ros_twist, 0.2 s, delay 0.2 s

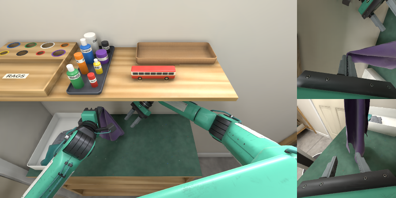R 574 -23 1016, -33 74 -58, 92 40 0, 50. L 561 100 1180, 91 -22 -36, -34 10 -93, 2. Base. Camera 133 -18 1690, 64 -16 -75, -24 -97 0

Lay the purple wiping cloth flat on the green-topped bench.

right_twist: {linear: {x: -0.012, y: 0.022, z: -0.018}, angular: {x: 0.00, y: 0.00, z: 0.00}}
right_gripper: {position: 0.050}
left_twist: {linear: {x: 0.002, y: -0.001, z: -0.001}, angular: {x: 0.00, y: 0.00, z: 0.00}}
left_gripper: {position: 0.000}
cmd_vel: {linear: {x: 0.000, y: 0.000}, angular: {z: 0.00}}
